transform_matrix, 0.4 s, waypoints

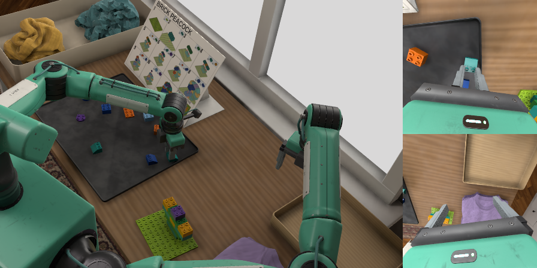R 623 -417 278, -1 0 -100, 0 -100 0, 110. L 637 11 36, 1 1 -100, -52 -86 -1, 24. Camera -204 -578 1225, 60 34 -73, 58 -81 10
right matrix: 1.000 -0.001 -0.005 0.623 -0.001 -1.000 0.001 -0.417 -0.005 -0.001 -1.000 0.278; gripper: 0.110
left matrix: 0.856 -0.516 0.005 0.637 -0.516 -0.856 0.006 0.011 0.001 -0.008 -1.000 0.036; gripper: 0.024

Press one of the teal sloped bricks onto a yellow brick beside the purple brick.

right matrix: 1.000 -0.001 -0.005 0.623 -0.001 -1.000 0.000 -0.417 -0.005 0.000 -1.000 0.278
left matrix: 0.608 -0.794 0.007 0.589 -0.794 -0.608 0.001 -0.037 0.004 -0.006 -1.000 0.106; gripper: 0.000
